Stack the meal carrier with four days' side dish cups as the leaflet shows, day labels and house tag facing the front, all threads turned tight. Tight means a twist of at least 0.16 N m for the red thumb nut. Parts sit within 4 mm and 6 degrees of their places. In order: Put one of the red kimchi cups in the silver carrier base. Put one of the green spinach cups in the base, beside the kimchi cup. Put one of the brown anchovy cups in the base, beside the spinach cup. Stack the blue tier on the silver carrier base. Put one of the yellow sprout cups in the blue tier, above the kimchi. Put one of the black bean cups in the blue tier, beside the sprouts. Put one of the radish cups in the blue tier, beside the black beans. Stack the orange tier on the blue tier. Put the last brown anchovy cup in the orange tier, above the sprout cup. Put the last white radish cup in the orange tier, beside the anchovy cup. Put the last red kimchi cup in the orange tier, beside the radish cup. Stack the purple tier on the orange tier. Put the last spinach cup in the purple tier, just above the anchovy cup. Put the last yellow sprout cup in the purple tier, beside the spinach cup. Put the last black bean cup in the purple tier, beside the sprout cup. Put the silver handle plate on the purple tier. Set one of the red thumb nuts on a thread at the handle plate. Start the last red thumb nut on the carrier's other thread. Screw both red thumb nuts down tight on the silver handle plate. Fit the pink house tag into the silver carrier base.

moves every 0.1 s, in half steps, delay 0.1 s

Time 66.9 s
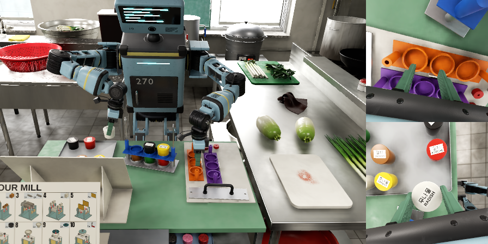C528 R418693580473596494480500598055e360616601 L521708543500600501497499600046e567639603

R604484493500480500500e588490465
R602482479500482500500
R596478463500482500500
R588478451500480500500
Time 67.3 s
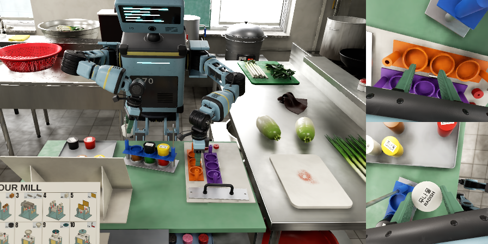C528 R440689577474596491467500594055e380614594 L521708543500600501497499600046e567638603

R564480442498480500500
R538484438498480500500
R510504444498484500500
R494526454498488500500
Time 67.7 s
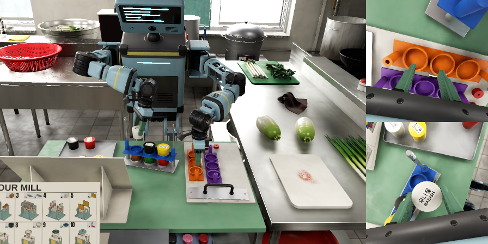C528 R452685565475596487453500588055e393614591 L521708543500600500497500600046e567638603

R490534468498492500500
R492530482
R496516494500498500500
R498506498
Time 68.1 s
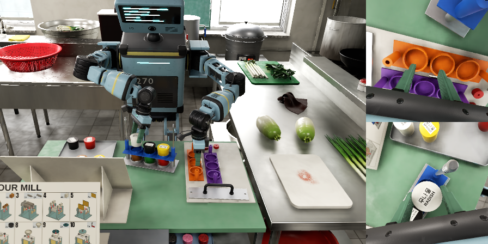C528 R450692559476596485449501586055e394618590 L521708543500600500497500600046e567638603

hold
hold
R498506496
R496512492
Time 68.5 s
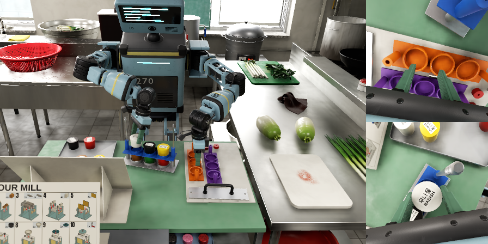C528 R450692559476596485449500586055e394619590 L521708543500600500497500600046e567638603

R496516494
R498516496
R498510498
R500504500
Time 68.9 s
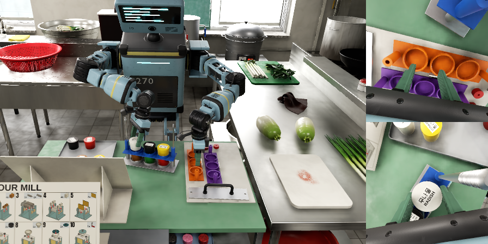C528 R449696557476596485449500586055e394621590 L521708543500600500497500600046e567638603

hold
hold
hold
R500504500
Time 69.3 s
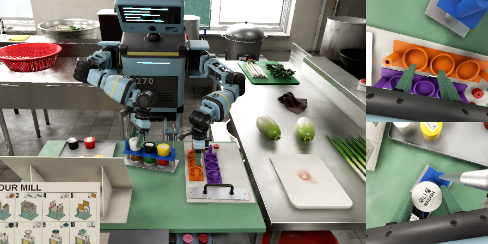C528 R449696558476596485449500586055e394621590 L521708543500600500497500600046e567638603

R500508502
R500510502
R500510500
R500512498
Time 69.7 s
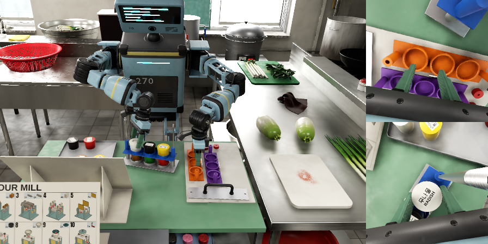C528 R450698558476596485449500586055e394622590 L521708543500600500497500600046e567638603

R498512500
R498508500
R500500500
hold
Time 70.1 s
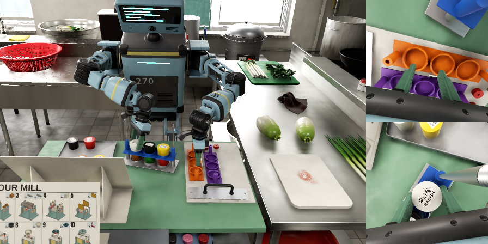C528 R450699558476596485449501586055e394623590 L521708543500600500497500600046e567638603

hold
hold
R498500500
hold
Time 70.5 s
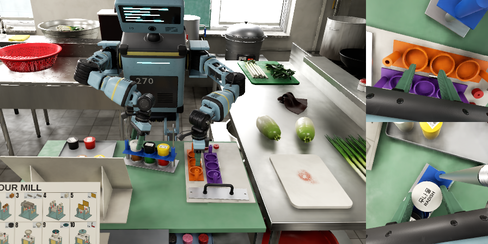C528 R450699558476596485449500586055e394623590 L521708543500600500497500600046e567638603

hold
L498508502
L494516504
L492528506
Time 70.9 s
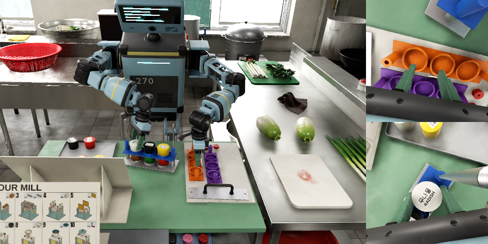C528 R450699558476596485449501586055e394623590 L521709543500600500497500600046e567639603

L492536504498500500500
L496536504
R498500500500500502511 L498528502500500500460
L500516500500500500460
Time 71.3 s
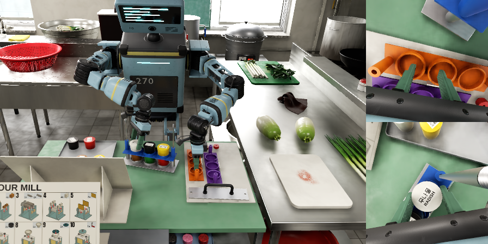C528 R450699558476596485449501586055e394623590 L519715544500600500497500600046e566642603

L500506500500500500460
L500500500500500500469
hold
hold
